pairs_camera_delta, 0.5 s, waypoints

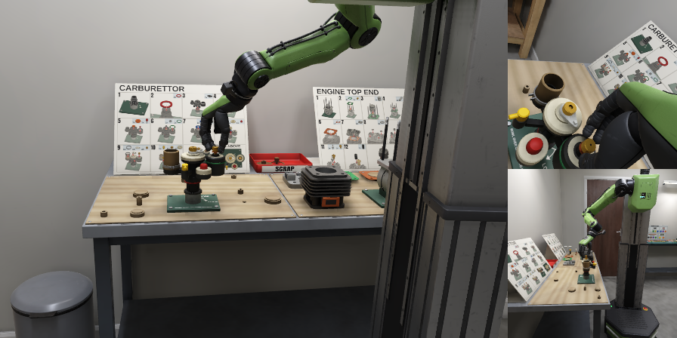R -95 -56 1153, -3 96 28, -74 -21 64, 20, tips 14 29 124, 24 64 125, 6 64 126, -10 40 66. Base. Camera 414, 4 -96 -27

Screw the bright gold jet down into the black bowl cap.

position x=+0 y=+0 z=-1 rotation rx=+3.6 ry=-39.8 rz=-13.0 grip=-10 thumb thumb_x=+1 thumb_y=+5 thumb_z=+0 index index_x=+0 index_y=-4 index_z=+0 middle middle_x=+0 middle_y=-5 middle_z=+0 ring ring_x=+0 ring_y=+0 ring_z=+0 | base forward=+0 left=+0 turn_left=+0.0
